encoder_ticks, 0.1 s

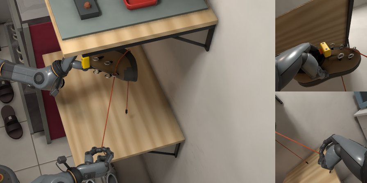R joints -15 50 -14 115 -2 -8 127, 564 -266 153, 55 80 -24, 82 -57 -2, 0, tips 17 40 107, 24 49 108, 6 45 63, -14 42 56. L joints 26 13 -36 93 -100 -43 131, 628 -31 367, 95 -30 1, -9 -32 -94, 58, tips 17 -9 124, 27 -81 125, 6 -86 125, -16 -88 121. Torso joints 654. Camera 323 -1005 1558, 25 53 -81, 93 -36 5
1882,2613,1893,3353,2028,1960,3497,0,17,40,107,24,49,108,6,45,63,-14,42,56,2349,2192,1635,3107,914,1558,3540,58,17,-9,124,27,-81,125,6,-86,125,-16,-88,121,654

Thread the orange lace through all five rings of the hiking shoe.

1869,2632,1910,3370,2036,1962,3506,0,18,47,104,23,42,103,6,45,64,-13,42,57,2352,2193,1635,3110,919,1557,3534,43,23,-60,108,27,-54,119,6,-71,122,-22,-82,121,653
